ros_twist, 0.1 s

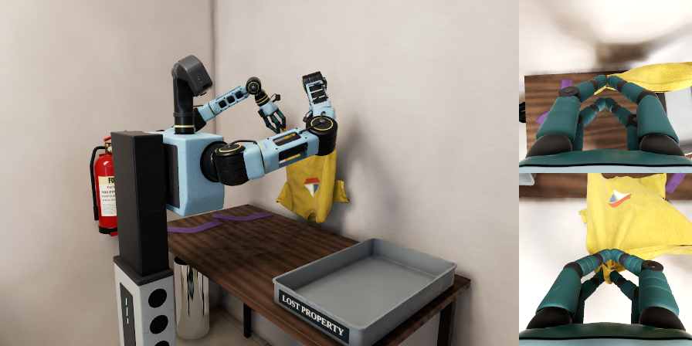R 610 -102 462, 53 17 -83, -10 98 14, 0, tips 18 2 129, 19 12 130, -19 12 131, -19 -5 131. L 608 155 466, 53 -17 -83, -10 -98 15, 0, tips 19 10 131, 19 -5 132, -19 -5 131, -19 5 131. Base. Camera -483 -1013 562, 63 75 -18, 77 -64 0

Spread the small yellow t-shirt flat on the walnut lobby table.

right_twist: {linear: {x: 0.130, y: -0.013, z: -0.016}, angular: {x: -0.02, y: -0.23, z: 0.01}}
right_gripper: {position: 0.000}
right_thumb: {thumb_x: 0.000, thumb_y: 0.000, thumb_z: 0.000}
right_index: {index_x: 0.000, index_y: 0.000, index_z: 0.000}
right_middle: {middle_x: 0.000, middle_y: 0.000, middle_z: 0.000}
right_ring: {ring_x: 0.000, ring_y: 0.000, ring_z: 0.000}
left_twist: {linear: {x: 0.131, y: 0.007, z: -0.017}, angular: {x: -0.03, y: -0.24, z: -0.01}}
left_gripper: {position: 0.000}
left_thumb: {thumb_x: 0.000, thumb_y: 0.000, thumb_z: 0.000}
left_index: {index_x: 0.000, index_y: 0.000, index_z: 0.000}
left_middle: {middle_x: 0.000, middle_y: 0.000, middle_z: 0.000}
left_ring: {ring_x: 0.000, ring_y: 0.000, ring_z: 0.000}
cmd_vel: {linear: {x: 0.000, y: 0.000}, angular: {z: 0.00}}
